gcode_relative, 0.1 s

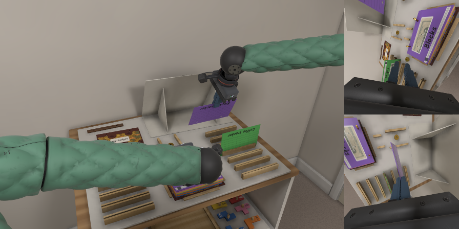R 867 -131 247, 40 -1 -92, 92 0 40, 0. L 709 92 162, 79 1 -62, -62 -1 -79, 16. Base. Camera 151 321 702, 80 -31 -52, -36 -93 -1

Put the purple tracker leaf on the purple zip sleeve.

T1 G91 G1 X-13.5 Y9.4 Z-3.4 A0.2 B-3.9 C-0.1 S0.3
T2 G91 G1 X12.1 Y11.7 Z1.3 A0.0 B3.5 C0.0 S15.8
